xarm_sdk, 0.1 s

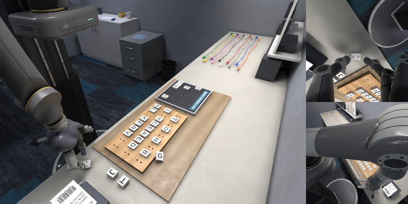R 342 -273 830, 11 9 -99, -63 78 0, 38, tips 0 -31 176, 30 122 159, 0 30 178, -30 124 157. Camera 755 -492 1373, -36 71 -60, 90 44 -2
arm.set_servo_cartesian([342.0, -272.8, 829.6, 180.0, 7.8, -141.1])
arm.set_gripper_position(212)
arm.move_thumb(0.0, -31.4, 175.9)
arm.move_index(30.3, 122.2, 159.3)
arm.move_middle(0.0, 29.9, 178.1)
arm.move_ring(-30.3, 123.9, 157.3)

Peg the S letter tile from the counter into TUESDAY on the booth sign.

arm.set_servo_cartesian([343.1, -271.8, 826.5, 180.0, 7.8, -141.0])
arm.set_gripper_position(206)
arm.move_thumb(0.0, -31.2, 176.0)
arm.move_index(30.3, 125.3, 156.2)
arm.move_middle(0.0, 28.9, 178.1)
arm.move_ring(-30.3, 123.7, 157.8)
